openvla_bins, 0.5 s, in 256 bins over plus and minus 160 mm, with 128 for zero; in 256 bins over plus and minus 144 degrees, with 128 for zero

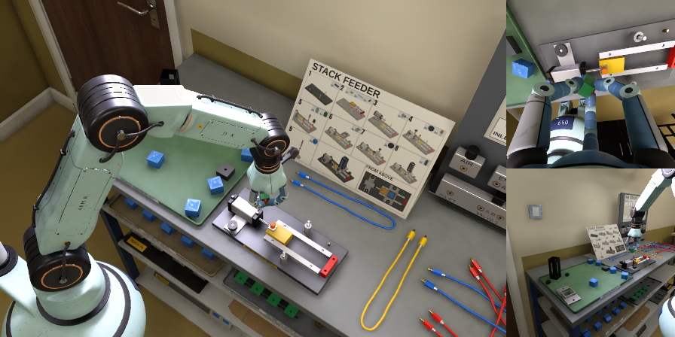R 32 79 1276, 0 59 80, 23 78 -58, 17, tips 0 -21 146, 12 7 145, -12 7 146. Base. Camera 2104, -1 -60 -80

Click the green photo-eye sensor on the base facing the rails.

224 164 108 128 146 151 3 128 128 128 128 128 128 128 128 128 128 128 128
